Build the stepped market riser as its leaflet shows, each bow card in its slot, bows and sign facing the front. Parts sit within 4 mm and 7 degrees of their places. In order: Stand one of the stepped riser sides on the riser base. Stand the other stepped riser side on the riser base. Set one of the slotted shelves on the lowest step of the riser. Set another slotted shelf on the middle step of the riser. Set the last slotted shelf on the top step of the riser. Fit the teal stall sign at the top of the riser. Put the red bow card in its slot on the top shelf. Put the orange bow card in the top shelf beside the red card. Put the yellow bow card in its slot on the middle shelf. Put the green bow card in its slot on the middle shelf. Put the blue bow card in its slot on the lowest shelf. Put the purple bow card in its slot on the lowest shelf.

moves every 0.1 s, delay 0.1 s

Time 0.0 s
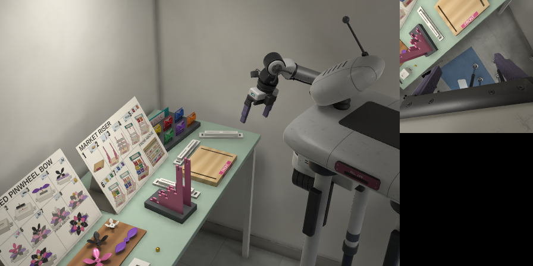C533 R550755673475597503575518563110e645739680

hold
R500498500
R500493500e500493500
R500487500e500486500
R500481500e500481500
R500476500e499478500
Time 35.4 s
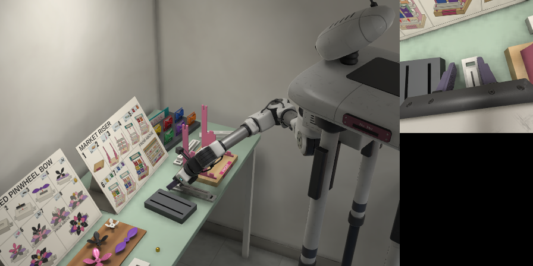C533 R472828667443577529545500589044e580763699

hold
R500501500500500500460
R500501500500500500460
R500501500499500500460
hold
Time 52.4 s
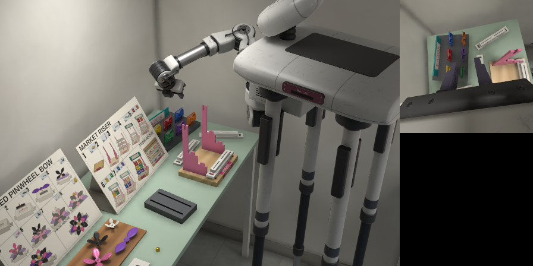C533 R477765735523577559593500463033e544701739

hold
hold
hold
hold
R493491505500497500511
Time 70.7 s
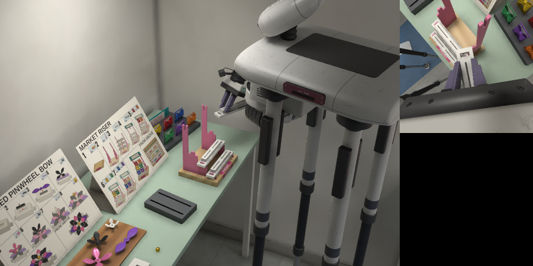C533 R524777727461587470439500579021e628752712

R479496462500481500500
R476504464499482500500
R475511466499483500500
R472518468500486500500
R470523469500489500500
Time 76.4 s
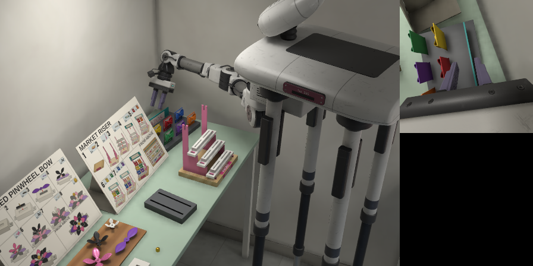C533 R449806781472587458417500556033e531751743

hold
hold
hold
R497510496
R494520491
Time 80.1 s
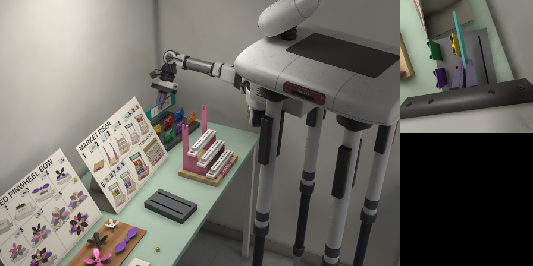C533 R455797767473588460417500556003e550750747

R526461470499497500500
R525462469499497500500
R524462469499497500500
R523463467499497499500
R522464465499497499500
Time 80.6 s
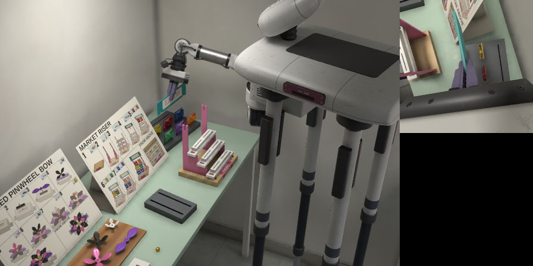C533 R469777751475587459414499551003e568744747

R521465463
R521467462499497500500
R520470459499497500500
R519474456499497500500
R518480454e517489495
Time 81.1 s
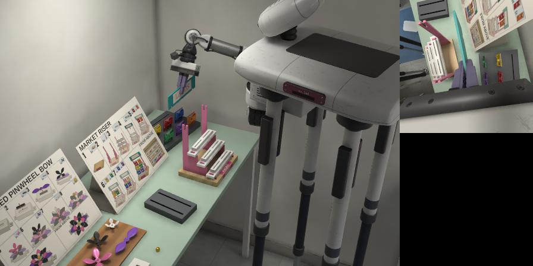C533 R480759731477587457412500548003e579737745

R519487453499498500500
R520498457
R519508464
R515515477
R509517488
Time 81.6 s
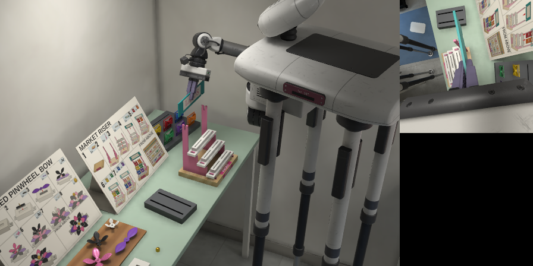C533 R491755708478587457411500545003e589735742

R504511495
hold
hold
hold
R499505500
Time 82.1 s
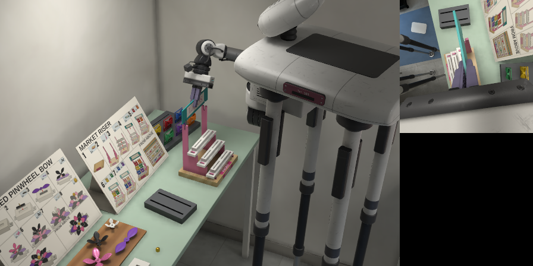C533 R493760705478587456411500545003e591738741

R499509501500499500500
R499509501
R500506500
R500506500
R500507500
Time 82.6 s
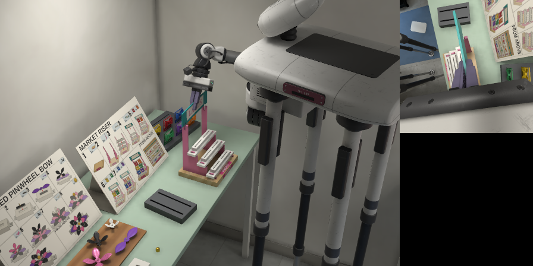C533 R493764705478587456410500544003e591740741

R500509500
R500510500
R500510500
R500510500
R500511500
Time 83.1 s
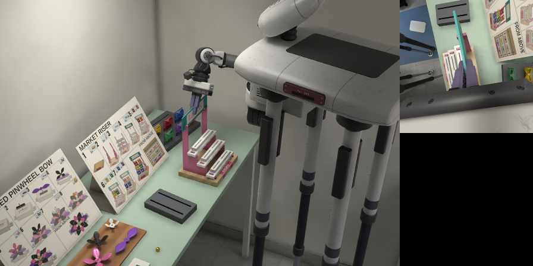C533 R493769705478587456410500544003e592743741

R500510500
R500506500
hold
hold
R500500500501500499519
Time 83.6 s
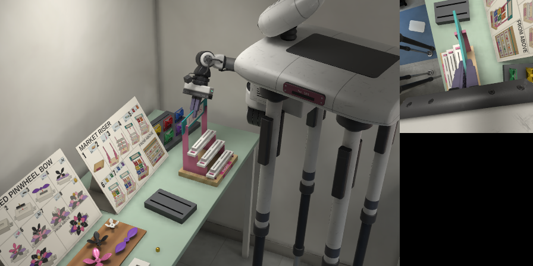C533 R493772705478587455410500544003e593745740

hold
R500501500500500500500
hold
hold
hold
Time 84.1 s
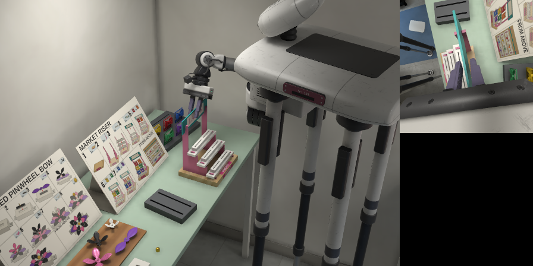C533 R493772705478587456410501544022e593745740

R501494503
R504485508
R506478512
R506476514
R502477520500504500540
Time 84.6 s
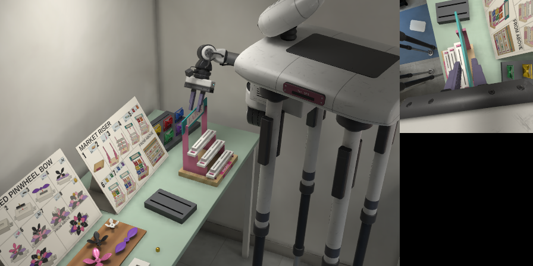C533 R495765709478587456410500545022e593743740

R498479529500510500540
R493486536500516500540
R488495539500521500540
R485504539501525500539e506491497
R484511538501526500500e506493497
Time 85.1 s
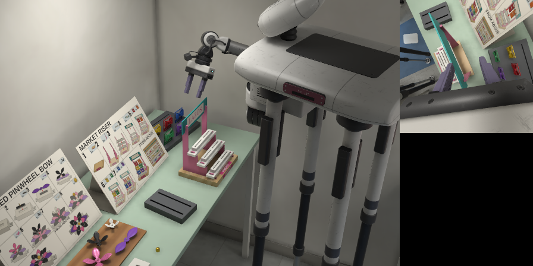C533 R491758726468587463426501567059e595737739

R484517536501527500500
R484522533500527500500
R484525530501526500500
R484528528501526500500
R485530526501527500500
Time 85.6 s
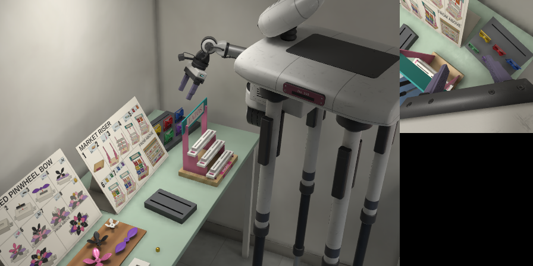C533 R483769744455588483466500594077e597735739

R485532524501527501500
R486533522501527501500
R486534520501526500500
R486534519501526500500
R487535518501527500500
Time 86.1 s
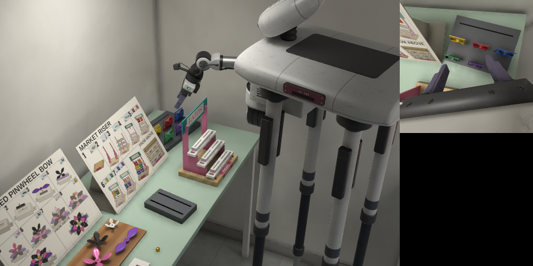C533 R475786757452587507515500599077e594736740

R487537518501526500500
R486539518501525500500
R486536515501520500500e477522507
R488530511500511500500
R492521506500505500500
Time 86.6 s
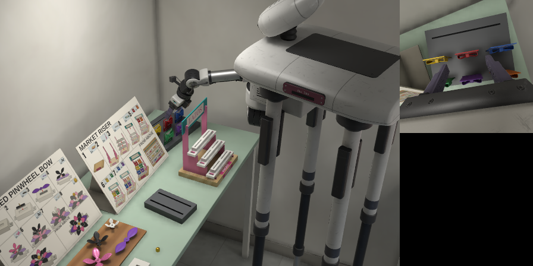C533 R468805766460587527554499584077e583742744

R497510502
hold
hold
R500500500
R497505502
R491513506
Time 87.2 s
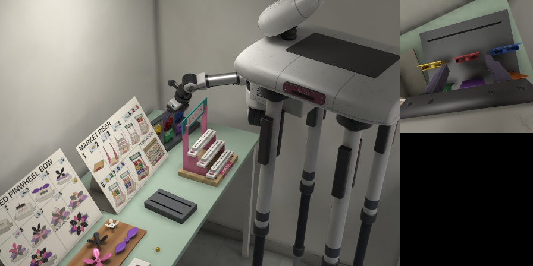C533 R467809767460587528556499583077e580746745

R489519508499499501500
R490520507
R493515505
hold
R499501500
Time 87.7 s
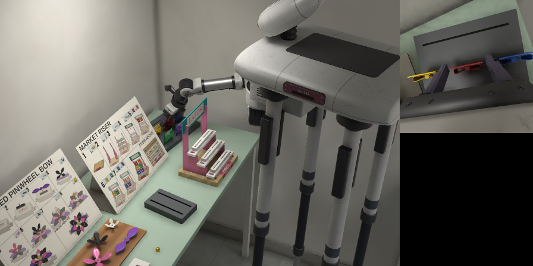C533 R462818770459587527555500583077e575751745

R500500500500500500460
R500500500500500500460
R500500500500500500460
hold
R500500500500500500460
